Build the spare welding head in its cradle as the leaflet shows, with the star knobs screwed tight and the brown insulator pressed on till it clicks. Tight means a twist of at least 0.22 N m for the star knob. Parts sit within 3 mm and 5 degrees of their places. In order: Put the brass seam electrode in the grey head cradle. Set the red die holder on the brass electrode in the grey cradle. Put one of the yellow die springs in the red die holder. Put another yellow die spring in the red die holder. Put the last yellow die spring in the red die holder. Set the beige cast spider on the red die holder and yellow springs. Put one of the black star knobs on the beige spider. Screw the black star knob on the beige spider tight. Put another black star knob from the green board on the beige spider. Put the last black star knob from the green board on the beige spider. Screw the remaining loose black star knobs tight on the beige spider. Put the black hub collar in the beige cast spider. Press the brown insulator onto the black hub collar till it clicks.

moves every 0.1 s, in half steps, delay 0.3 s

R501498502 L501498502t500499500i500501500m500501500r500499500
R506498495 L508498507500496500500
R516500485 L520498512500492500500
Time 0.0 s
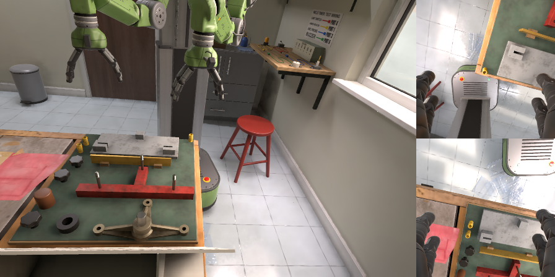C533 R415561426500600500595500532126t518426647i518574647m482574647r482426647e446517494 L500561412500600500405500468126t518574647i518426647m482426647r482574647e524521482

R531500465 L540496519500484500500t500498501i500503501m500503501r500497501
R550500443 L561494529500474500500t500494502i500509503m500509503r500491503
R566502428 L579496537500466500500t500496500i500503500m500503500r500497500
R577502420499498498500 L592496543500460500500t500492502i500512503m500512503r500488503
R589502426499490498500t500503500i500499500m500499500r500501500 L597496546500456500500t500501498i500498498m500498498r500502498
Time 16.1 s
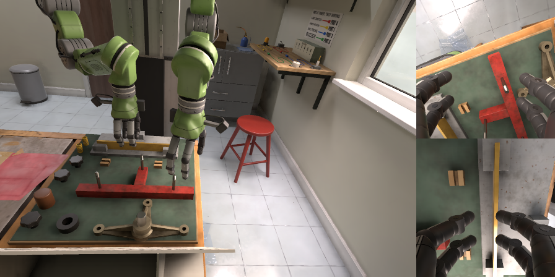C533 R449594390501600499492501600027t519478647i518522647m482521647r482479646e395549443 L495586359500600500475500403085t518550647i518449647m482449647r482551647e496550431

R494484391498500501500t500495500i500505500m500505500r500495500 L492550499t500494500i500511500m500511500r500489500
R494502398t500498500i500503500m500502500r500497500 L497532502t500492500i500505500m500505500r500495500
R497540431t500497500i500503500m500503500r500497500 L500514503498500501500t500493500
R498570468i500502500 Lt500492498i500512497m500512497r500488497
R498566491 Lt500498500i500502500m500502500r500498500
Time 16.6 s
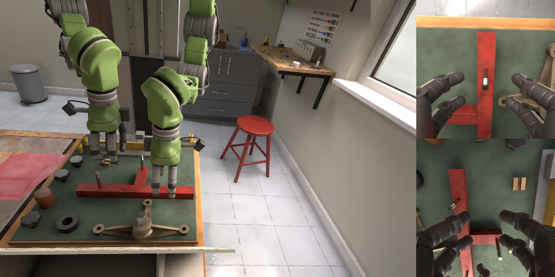C533 R448588360500600501493499600037t519473647i518527647m482527647r482473646e409543423 L485600352501600501507501400058t518540647i518466647m482466647r482534647e494554427

R500544500 Lt500497500i500503500m500503500r500497500
R501522504 Li500496501m500496501r500504501
L500500503
hold
hold
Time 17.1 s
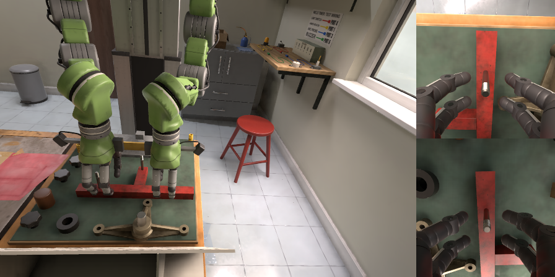C533 R447601350500600501493499600043t519470647i518530647m482529647r482470646e411546417 L485602352500600500507500400043t518532646i518472646m482472646r482528646e494555427

R500504503 L501502502
R500510503 L501508502
R501518502 L501518502
R501524502 L500524500
R500522503 L498522501
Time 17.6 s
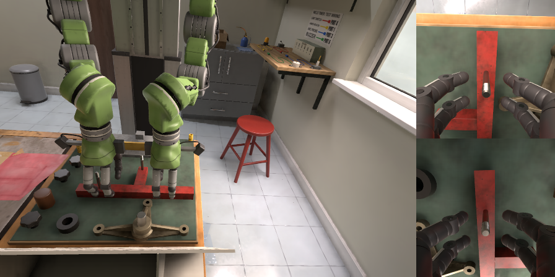C533 R447602350500600500493500600043t519470647i518530647m482530647r482470646e411547417 L485602352500600500507500400044t518530646i518470646m482470646r482530646e494555428

R500516503 L500514503
R500508503 L500508503
hold
hold
Rt500503500i500497500m500497500r500502500 Lt500498500i500503500m500503500r500497500
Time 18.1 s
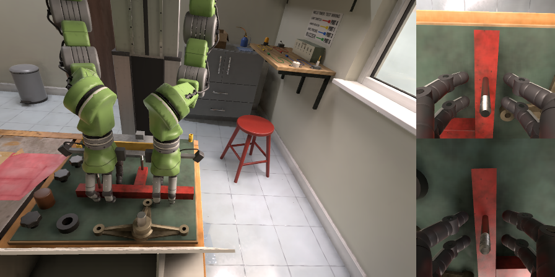C533 R448608350500600500493500600043t519470647i518530647m482530647r482470646e411548417 L485608352500600500507500400044t518530646i518470646m482470646r482530646e494556428

Rt500505500i500494500m500495500r500505500 Lt500495500i500505500m500505500r500495500
R498500501t500505500m500495500
Rt500505500i500494500m500495500r500505500 Lt500496500i500505500m500505500r500495500
Rt500505500i500494500m500495500r500505500 Lt500496500i500505500m500505500r500495500
Rt500505500i500494500m500495500 Lt500496500i500505500m500505500r500495500
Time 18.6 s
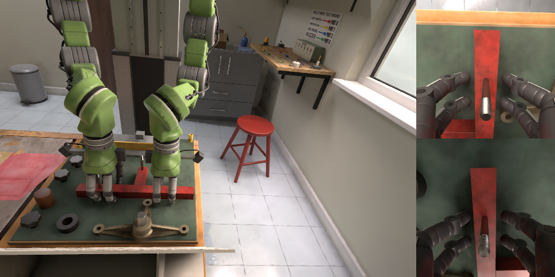C533 R448608350500600500493500600036t519474647i518526647m482526647r482473646e411549418 L485608352500600500507500400037t518527646i518473646m482473646r482527646e494556428

Rt500505500i500494500m500495500r500504500 Lt500496500i500505500m500505500r500495500
Rt500502500i500494500m500495500r500504500 Lt500496500i500505500m500505500r500495500
Rt500499500i500499500m500494500r500504501 Lt500496500i500505500m500505500r500495500
Rt500505498i500492497m500493497r500506498 Lt500501500i500501500m500501500r500499500
Rt500516494i500478490m500480491r500519492 Lt500491497i500514495m500514495r500486495
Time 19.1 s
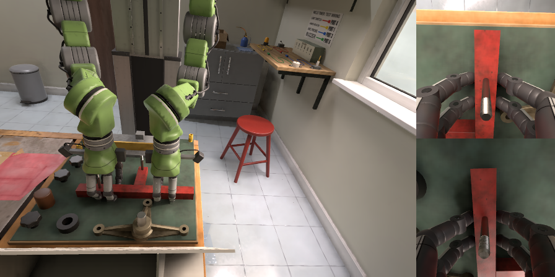C533 R448608350500600500493500600023t519480647i518519647m482520647r482479646e411549418 L485608352500600500507500400025t518521646i518480647m482480647r482520647e494556428

R500500500t500525489i500466482m500468483r500532483 Lt500481492i500528487m500528487r500472487
Rt500527487i500463479m500465480r500535481 Lt500474488i500536480m500536480r500463480
Lt500476488
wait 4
R500496500
hold
hold
R500484500 L500486503
R500468503 L500472503
R499448508 L499450508
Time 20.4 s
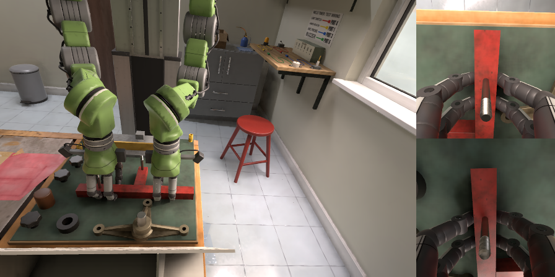C533 R448609350500600500493500600019t519482646i518518646m482518646r482482646e411549417 L485608352500600500507500400019t518518646i518482646m482482646r482518646e494556428

R495430519 L495432519
R488434537500502500500 L488436537
R483450554 L483452554
R482470565 L480472566503500500500
R480482569 L480484569
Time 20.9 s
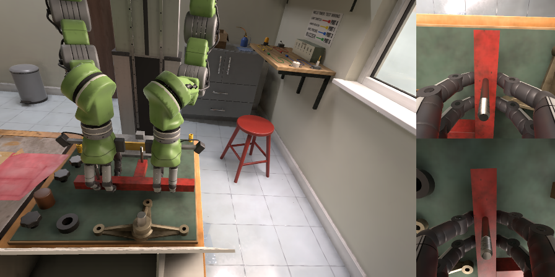C533 R447600351500600500493500600019t518482646i518518646m482518646r482482646e410547419 L485600354500600500507500400019t518517646i518482646m482482646r482518646e494555429

R478490570503500500500 L478492570504500499500
R480490569e485500527 L480492569e509488554
R481492570e489506519 L480492569e513482556
R481492573502502499500 L480492572e516486553
R479492574 L480492572e519490551
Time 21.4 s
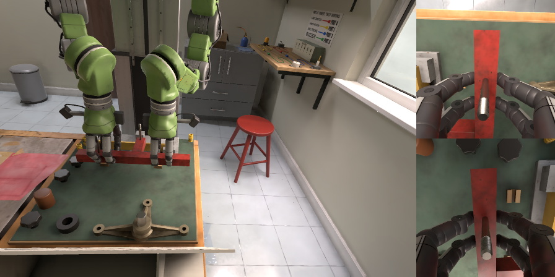C533 R442593368500600499493501600019t518482646i518517646m482518646r482482646e403546433 L479593371500600500508500400019t518517646i518482646m482482646r482518646e495554443

R480492572e481498528 L478494570503500500500e522486548
R480498566504500499500 L480500566e523490543
R484508558e483502524 L484508558e523498536
R491516535e473472531 L490516533503500500500e514506522
R497518512e485470517 L497520512e505506506
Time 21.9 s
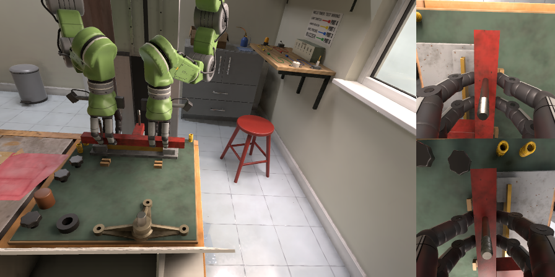C533 R437591387499600500493499600019t518482646i518517646m482518646r482482646e393549447 L474592390501600501508501400019t518517646i518482646m482482646r482518646e501551458

R500510503 L498512501e500502500
hold
hold
hold
hold
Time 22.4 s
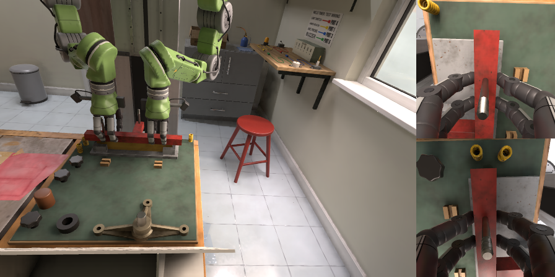C533 R434596395500600502493498600019t519482646i518517646m482518646r482482646e388547453 L472596397500600502508502400019t518517646i518482646m482482646r482517646e504552463

hold
R501496502502502499500 L500496503502502499500
R501498502
L500498503503500500500
R500494503502500499500
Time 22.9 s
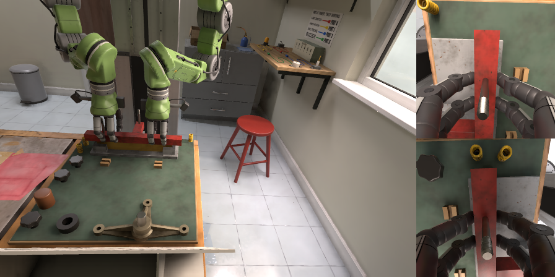C533 R434596395500600502493498600019t519482646i518517646m482518646r482482646e388547453 L472596397500600502508502400019t518517646i518482646m482482646r482517646e504552463

hold
hold
R500496500 L500496500
R500498500 L500498500
hold
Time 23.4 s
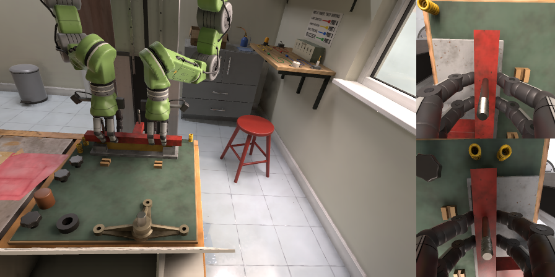C533 R434597395500600503493497600019t519482646i518517646m482518646r482482646e388547453 L472597397500600503507503400019t518517646i518482646m482482646r482518646e504552463

R500496503 L498498501
R500498503 L498500501
R501500502 L500500503
R501500502 L500500503
R500500503 L500502503
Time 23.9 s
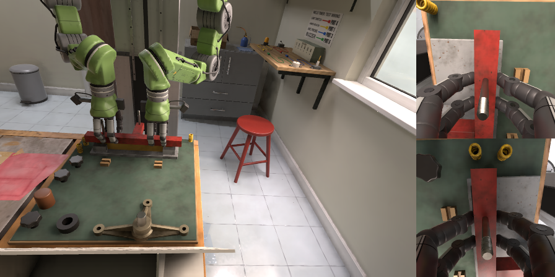C533 R434597395500600503494497600019t519482646i518517646m482518646r482482646e388547453 L472597397500600503507503400019t518517646i518482646m482482646r482517646e504552463

hold
hold
hold
R501500502 L501502502
R501506502 L500506500
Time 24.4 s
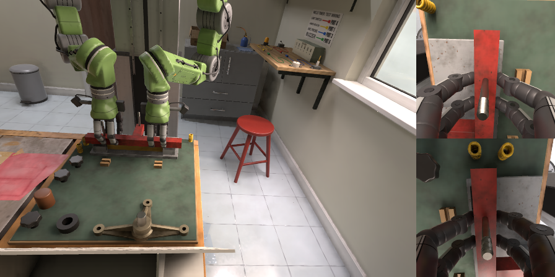C533 R434599395500600503494497600019t519482646i518517646m482518646r482482646e388548454 L472599397500600503507503400019t518517646i518482646m482482646r482518646e504552463

L498504501
R501496502 L500498503
hold
hold
R501502502t500513495i500480492m500481492r500518493 L500502503t500488495i500519492m500519492r500481492
Rt500499500i500499500m500499500r500501500 Lt500500501i500501500m500501500r500499500
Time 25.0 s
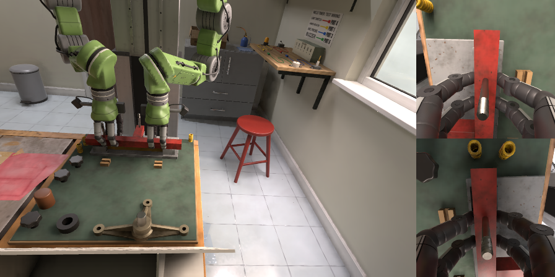C533 R434600395500600503494497600019t519482646i518518646m482518646r482482646e388548454 L472600397500600503507503400019t518517646i518482646m482482646r482517646e504553463

Ri500501500m500501500r500499500 Lt500501500i500499500m500499500r500501500
Rt500499500i500501500m500501500r500499500 L501502502502500499500t500501500i500499500m500499500r500501500
Rt500499500i500501500m500501500r500499500 Lt500501499i500498500m500498500r500501500
Rt500498500i500502500m500502500r500498500 Lt500502500i500498500m500498500r500502500
Rt500491500i500510500m500509500r500491500 Lt500509500i500491500m500491500r500509500
Li500492500m500492500
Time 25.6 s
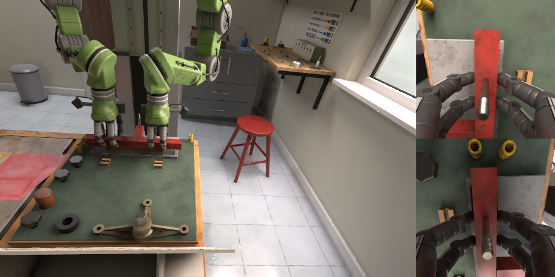C533 R434600395501600503494497600024t519480646i518520647m482520647r482480646e388548453 L472600397501600504507503400024t518520646i518480647m482480647r482520647e504553463

Ri500506499r500494500
Lr500502500
hold
hold
hold
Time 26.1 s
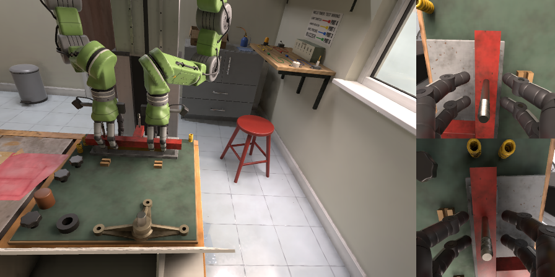C533 R434600395501600503494497600042t519471646i518529646m482529647r482471646e388548453 L472600397501600504507504400042t518529646i518471647m482471647r482529647e504553463

hold
Lt500500501
R498500501
hold
R500500500
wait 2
R500486500 L498484501
R500468500 L498466501
R500442503 L500442500
R494422505498504501500t500502500i500498500m500498499r500502500 L504420495t500502500i500498500m500498500r500502500
R471420512500526503500t500503499i500495499m500494498r500505499 L513418472500500503500
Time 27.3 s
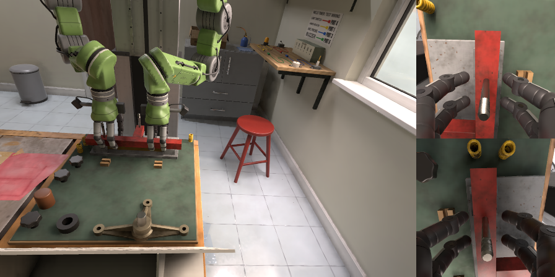C533 R434599395501600503494497600042t519471646i518529646m482529647r482471646e388548453 L472599397501600504507504400042t518529647i518471647m482471647r482529647e504552463

R446432519500548503500t500501500i500499500m500498500r500501500 L527428443498500504500i500498500m500498500r500502500
R426466525498568501500t500501500i500499500m500499500r500502500e493484523 L539458419499500506500t500504500i500495500m500495500r500505500e472446451
R411500529498580501500t500507499i500490498m500490498r500510498e491496576 L545488404499498506500t500502500i500498500m500498500r500502500e475460438
R409530530497580502500t500501501i500499501m500499501r500501501 L547502398498498507500t500507500i500493500m500493500r500507500e482478428
R418548528498572504500t500503501i500497501m500497501r500502501e504508548 L549504396496500508500t500502500i500498500m500498500r500502500e491488421
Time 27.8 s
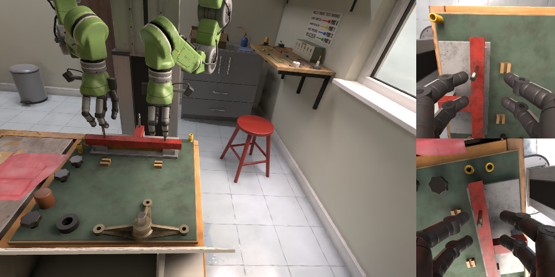C533 R428581397501600502512498599037t519473646i518526646m482526646r482474646e387540457 L475580391499600503507503400045t518531647i518469647m482469647r482530647e500543457

R446566519500548503500t500505499i500494499m500494499r500506499 L553504398496500508500t500506500i500493500m500493500r500507500
R476578511500522500500t500515495i500480493m500480493r500521493 L559504403495498509500t500502500i500498500m500498500r500503500
R494564502t500502499i500497499m500497499r500503499 L577506427495498509500t500507500i500493500m500493500r500507500
R498542501t500496502i500507502m500507502r500493502 L595506459495498509500t500502500i500498500m500498500r500502500
R500520503498500501500i500511504r500488504 L599504507495498509500t500506500i500493500m500493500r500507500
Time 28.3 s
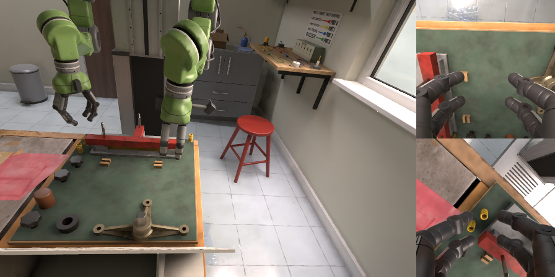C533 R407590404500600500570500572027t519478646i518521646m482521646r482479646e389543476 L488579364491600503507504400057t518537647i518464647m482464647r482536647e496536436

L595504547495498509500t500502500i500497500m500497500r500503500
L590504570496498508500t500507500i500492500m500492500r500508500
R500498503 L586502578498498507500t500503500i500497500m500497500r500503500
L581504579499500506500t500507500i500493500m500493500r500507500
L581504579501500507500t500503500i500497500m500497500r500503500
